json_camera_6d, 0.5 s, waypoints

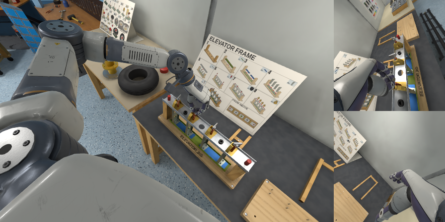R 580 134 84, 0 62 79, 56 -65 51, 96, tips 15 -12 123, 21 106 124, 4 106 125, -13 107 122, -28 104 102. L 121 -4 611, 0 61 79, -92 -30 23, 0, tips 18 -41 123, 24 -57 125, 6 -53 123, -10 -41 57, -22 -41 51. Base. Camera 705, 0 -62 -79
{"right": {"position": [0.580, 0.134, 0.084], "rotation": [-0.829, -0.440, 0.344, 0.559, -0.653, 0.511], "gripper": 0.096, "thumb": [0.015, -0.012, 0.123], "index": [0.021, 0.106, 0.124], "middle": [0.004, 0.106, 0.125], "ring": [-0.013, 0.107, 0.122], "little": [-0.028, 0.104, 0.102]}, "left": {"position": [0.121, -0.004, 0.611], "rotation": [-0.383, 0.732, -0.564, -0.924, -0.303, 0.234], "gripper": 0.000, "thumb": [0.018, -0.041, 0.123], "index": [0.024, -0.057, 0.125], "middle": [0.006, -0.053, 0.123], "ring": [-0.010, -0.041, 0.057], "little": [-0.022, -0.041, 0.051]}, "base": [0.000, 0.000, 0.000]}

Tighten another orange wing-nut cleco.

{"right": {"position": [0.581, 0.134, 0.084], "rotation": [-0.829, -0.440, 0.344, 0.559, -0.653, 0.511], "gripper": 0.096, "thumb": [0.015, -0.012, 0.123], "index": [0.021, 0.106, 0.124], "middle": [0.004, 0.106, 0.125], "ring": [-0.013, 0.107, 0.122], "little": [-0.028, 0.104, 0.102]}, "left": {"position": [0.122, -0.003, 0.610], "rotation": [-0.987, 0.127, -0.101, -0.162, -0.777, 0.608], "gripper": 0.000, "thumb": [0.013, -0.057, 0.116], "index": [0.022, -0.050, 0.122], "middle": [0.006, -0.049, 0.121], "ring": [-0.010, -0.044, 0.055], "little": [-0.021, -0.042, 0.051]}, "base": [0.000, 0.000, 0.000]}
